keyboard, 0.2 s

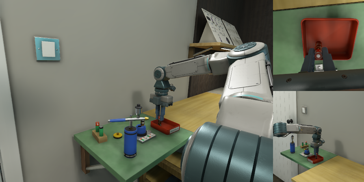R 128 298 753, 0 100 0, 70 0 -72, 16. Base. Camera 1174, 1 21 98, 100 -3 0

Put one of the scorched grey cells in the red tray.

> r1 x4
